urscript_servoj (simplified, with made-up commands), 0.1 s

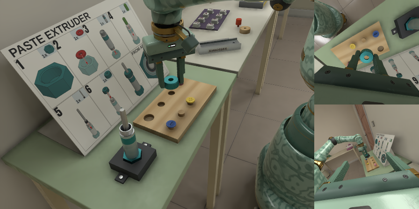R joints 36 28 0 142 -118 81 -19, 400 -96 328, 36 93 -7, 92 -37 -16, 110. L joints -46 123 44 99 -98 85 134, 495 363 124, 1 -1 -100, 80 59 0, 39. Torso joints 291. Base. Camera 316 859 478, 32 -71 -63, -94 -34 -9
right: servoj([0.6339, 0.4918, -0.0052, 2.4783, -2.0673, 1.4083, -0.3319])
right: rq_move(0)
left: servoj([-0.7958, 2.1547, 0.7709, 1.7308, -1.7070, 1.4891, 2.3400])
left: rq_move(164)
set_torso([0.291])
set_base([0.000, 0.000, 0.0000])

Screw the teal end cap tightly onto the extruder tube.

left: servoj([-0.7255, 2.1378, 0.7279, 1.6062, -1.6925, 1.5792, 2.3157])
left: rq_move(176)
set_base([0.000, 0.000, 0.0003])
